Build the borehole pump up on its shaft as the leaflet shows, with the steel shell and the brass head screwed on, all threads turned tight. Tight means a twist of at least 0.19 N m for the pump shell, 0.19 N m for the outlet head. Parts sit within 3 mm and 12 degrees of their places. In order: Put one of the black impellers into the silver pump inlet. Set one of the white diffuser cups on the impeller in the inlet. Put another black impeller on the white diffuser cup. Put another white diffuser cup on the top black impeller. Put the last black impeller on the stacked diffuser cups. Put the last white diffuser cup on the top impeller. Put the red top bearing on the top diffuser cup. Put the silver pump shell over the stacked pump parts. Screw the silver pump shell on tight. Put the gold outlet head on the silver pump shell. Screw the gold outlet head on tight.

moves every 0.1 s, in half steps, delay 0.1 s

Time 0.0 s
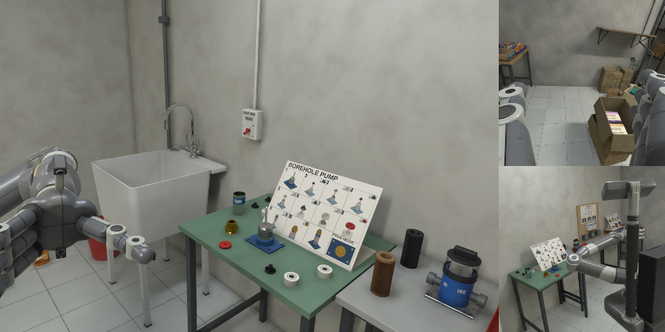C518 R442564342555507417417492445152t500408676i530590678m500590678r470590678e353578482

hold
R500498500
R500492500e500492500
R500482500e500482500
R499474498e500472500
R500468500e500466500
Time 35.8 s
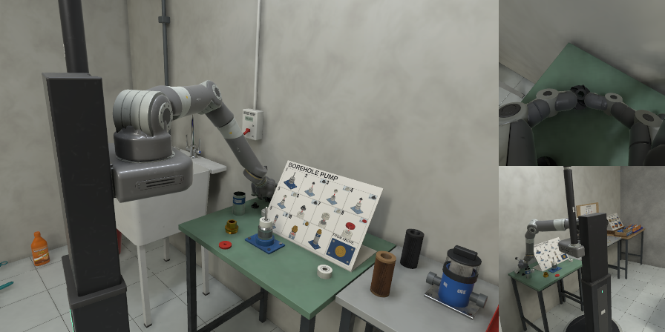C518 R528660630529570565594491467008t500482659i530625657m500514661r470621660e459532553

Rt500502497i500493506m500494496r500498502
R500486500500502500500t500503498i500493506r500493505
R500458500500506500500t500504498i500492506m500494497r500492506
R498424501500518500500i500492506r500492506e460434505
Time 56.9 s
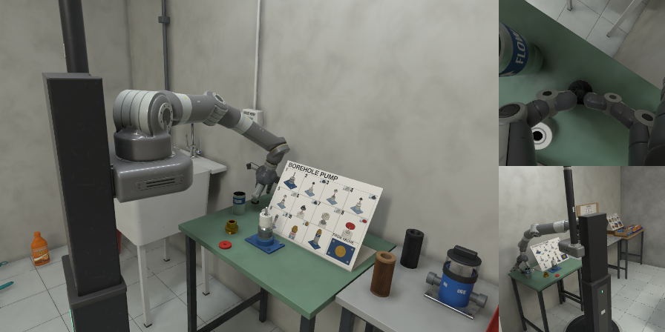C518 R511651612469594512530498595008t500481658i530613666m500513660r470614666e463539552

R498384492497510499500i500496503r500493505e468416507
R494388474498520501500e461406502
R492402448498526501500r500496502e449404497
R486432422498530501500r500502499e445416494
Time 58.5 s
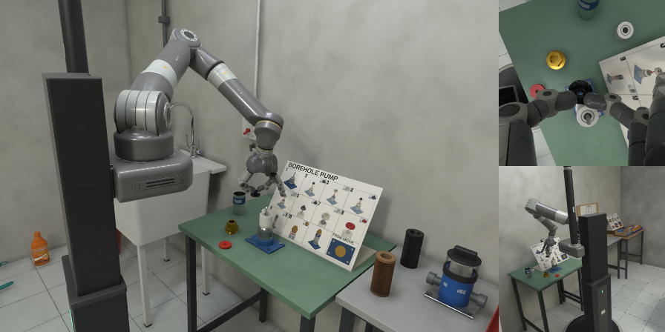C518 R510616539491594532594498533008t500481658i530608670m500512660r470599675e444490546

R537528461498512501500e549526500
R516522483
R504510496
hold
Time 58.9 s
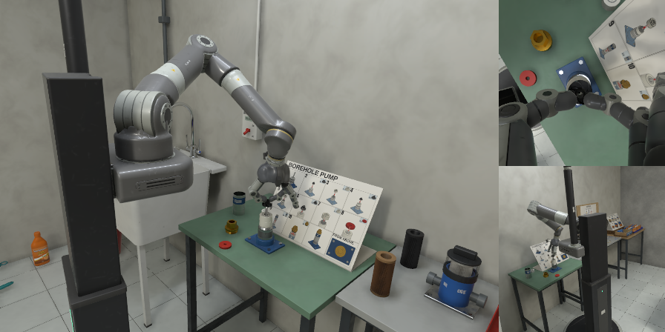C518 R519620529493595532597500523008t500481658i530608670m500512660r470599675e456495545

hold
R496502497
R496504496
R498510496
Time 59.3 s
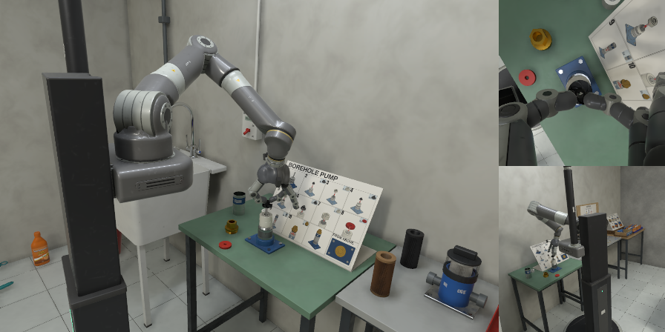C518 R519621529493595532597499523008t500481658i530608670m500512660r470599675e456495545

R500516500
R500522500
R500526500
R500528500502502499500e510524506
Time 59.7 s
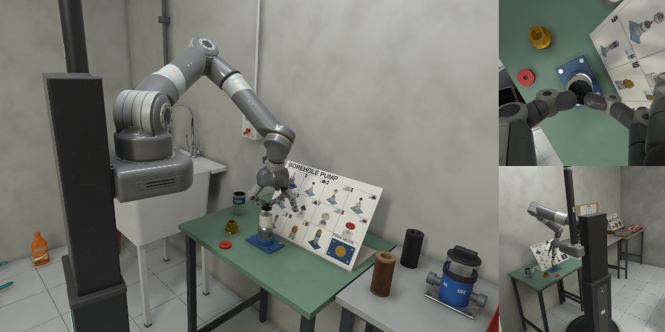C518 R519624528493595532597499523008t500481658i530608670m500512660r470599675e457497546

R499524498
R499514498
hold
hold
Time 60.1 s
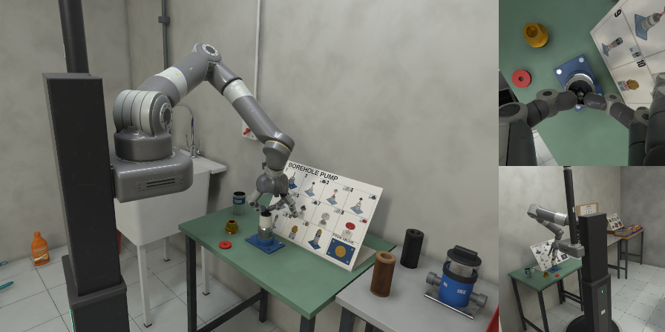C518 R519629528494594532597499522008t500481658i530608670m500513660r470599675e459501547

Rr500500499
Rt500499504i500503498m500503506r500504497
Rt500473520i500505496m500528519r500513492
R500502500t500447522i500513490m500550522r500516490
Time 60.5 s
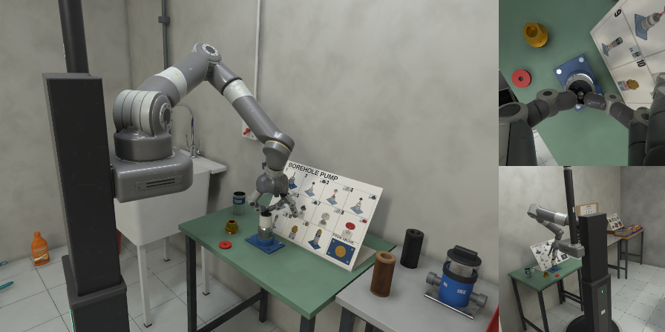C518 R519629528494594532597499522011t500480661i530609669m500514664r470601673e459501547

Rt500436514i500512490m500565513r500516489
R490516503499498503500t500437507i500510492m500554499r500515489
R480528505t500439501m500531495
R493514508t500468494r500506495
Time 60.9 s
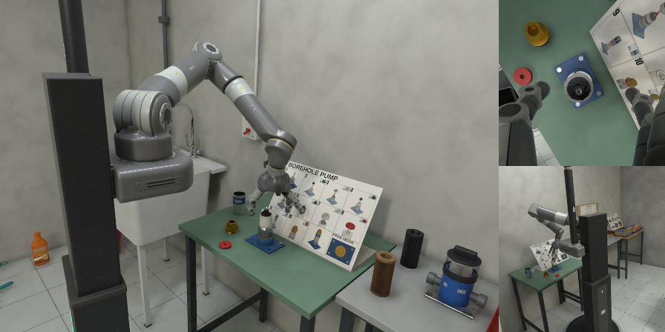C518 R519629528493595532597500523132t500427681i530617663m500583680r470622660e460500546

R500498500t500488496i500505496
R502494499t500499498i500506494m500496499
R501480520500510500500t500510499m500488500
R499466543500524500500t500510499m500488500
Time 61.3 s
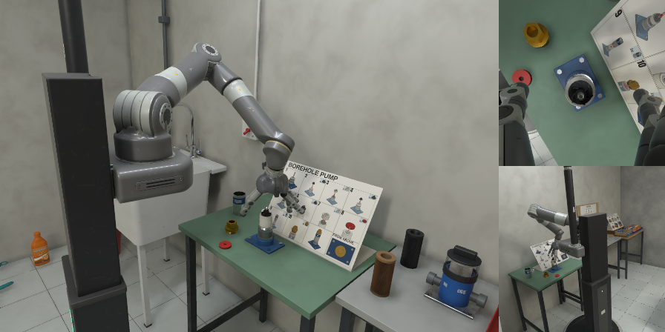C518 R519629529494594532598499521152t500411677i530622659m500586678r470623658e459501547

R497474566499546498500t500511499m500489500e437468503
R496492585500564500500t500508500m500489500e423478507
R495504574500560500500t500507500m500489500e437488505
R497508551499546498500t500506500m500489500e468478494
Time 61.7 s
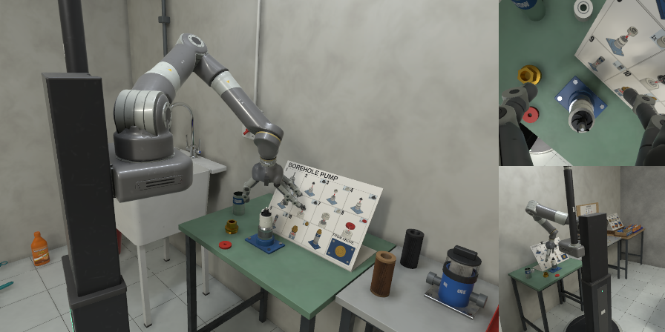C518 R518625545506594532599500484123t500424676i530624657m500571678r470623658e447494547

R499508538499538498500t500507500m500489500e517440467
R501506538500536500500t500507500m500489500e560414441
R499504538500536500500t500508500m500489500e578416427
R499504538499538498500t500509500m500489500e580434428
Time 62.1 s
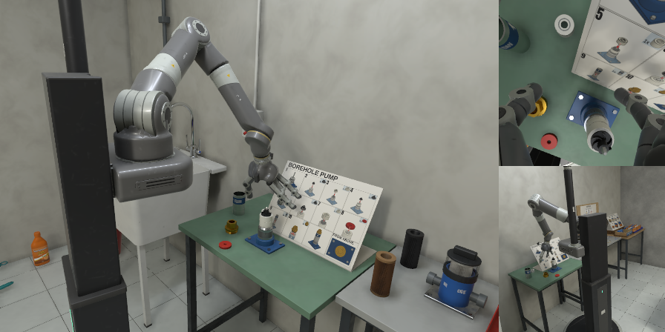C518 R518627553515595528589500454102t500431676i530624657m500557678r470623658e449482540

R500502540499538498500t500509500m500490500e574456438
R498502541500540500500t500509500m500495500e562478453
R499506552502552499500t500509500m500497500e551496472
R499510561500562500500t500509500e529516499
